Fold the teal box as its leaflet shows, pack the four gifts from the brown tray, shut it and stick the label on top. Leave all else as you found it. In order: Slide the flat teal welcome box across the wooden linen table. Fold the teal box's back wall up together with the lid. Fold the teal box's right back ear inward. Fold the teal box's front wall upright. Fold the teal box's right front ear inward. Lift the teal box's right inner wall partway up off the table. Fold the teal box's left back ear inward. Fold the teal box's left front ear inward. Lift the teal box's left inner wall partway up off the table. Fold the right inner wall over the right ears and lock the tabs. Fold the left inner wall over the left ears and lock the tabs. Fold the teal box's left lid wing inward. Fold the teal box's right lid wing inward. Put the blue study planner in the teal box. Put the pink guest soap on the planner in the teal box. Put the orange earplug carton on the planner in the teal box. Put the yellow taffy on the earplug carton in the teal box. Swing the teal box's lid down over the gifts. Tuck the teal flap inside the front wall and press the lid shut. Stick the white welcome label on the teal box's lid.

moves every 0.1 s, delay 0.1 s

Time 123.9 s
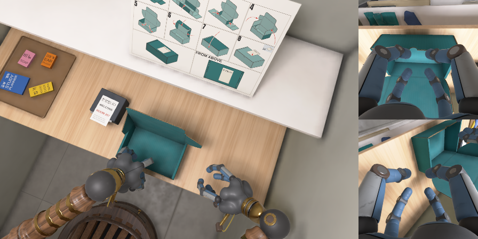C577 R526746248444571543503450586050t500465679i535500678m500535679r465500679e487703149 L458750261519595524410527465049t500535678i535500679m500466678r465500678e359707189

R504499511t500491500i509500500m500509500r491500500e514494504 L507505519496499504500
R509499522t500486500i514500500m500514500r486500500 L514507532494499507500
R513500531t500485500i515500500m500515500r485500500 L517511540492499509500
R514499537r489500500 L514518535492499508500
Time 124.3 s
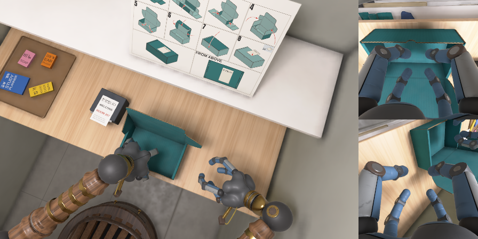C577 R529746255444571543503450587071t500454679i545500678m500545679r456500679e492700152 L463753271511598517409517462049t500535678i535500679m500466678r465500678e368704197

R513499538 L507525524493500506500
R510497539 L501535511494500504500
R507497539 L497541504495500502500
R504498536 L497539500496500501500
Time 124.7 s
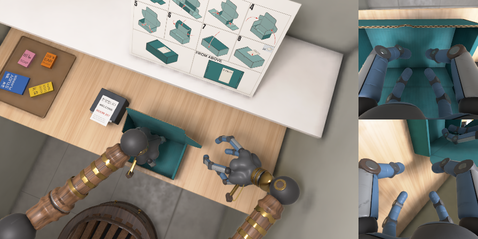C577 R535747273443571542503450587086t500447679i552500678m500553679r447500679e504692163 L466767280502600506408504460049t500535678i535500679m500466678r465500678e382695209

R501498531 L498530500498500500500
R492499525501500500500 L498522499499500500500
R482499518501499501500 L499516499
R476500500502498501500 L498512499
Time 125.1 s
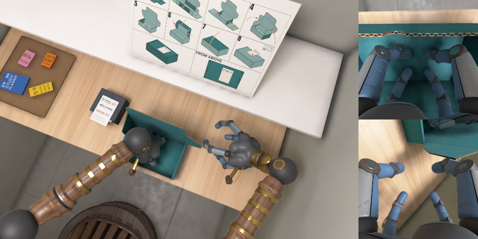C577 R533746286442570542503450586086t500447679i553500678m500553679r447500679e509685174 L465778280500600502408501460049t500535678i534501678m500466678r465500678e385693212

R476501482502497502500 Lt500497499i496499499m500505498r505500498
R481502480502497503500 Lt500494498i491499497m500509496r510500496
R486501486502497503500i501500501 Lt500491497i487500495m500513495r514500495
R483501490503495504500 Lt500491497i488500495m500511495r511500495
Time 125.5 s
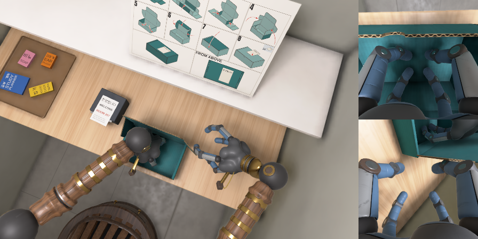C577 R525747280439567542501447585086t500447679i551501678m500553679r447500679e504690170 L465778280499600502408500461041t500532676i529499676m500472676r471500676e386692213

R476502490504493505500i503499501 L500509499t500495499i493500497m500506497r506500497
R468502494504491506500i504499501 Lt500509505i512500505m500488505r488500505
R465501499504491507500i505499501e498500504 Lt500514508
R468500504502494505500 Lt500516509i517500508m500486507r487500506
